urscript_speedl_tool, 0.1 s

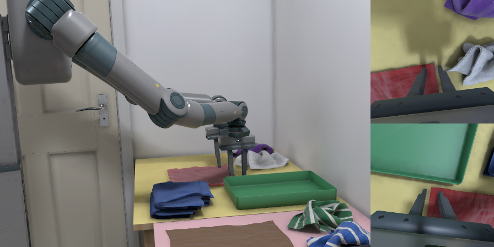R 175 488 1537, 0 100 0, -99 0 -12, 35. L 145 488 1753, 6 100 1, 99 -7 12, 35. Base. Camera 1267, -1 17 99, 100 5 0

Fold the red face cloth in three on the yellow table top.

speedl(in_tool([0.009, 0.001, 0.018, 0.00, 0.00, 0.00]), a=5) # right
rq_move(184) # right
speedl(in_tool([0.001, -0.002, 0.018, 0.00, 0.00, 0.00]), a=5) # left
rq_move(185) # left
set_base([0.000, 0.000, 0.00])
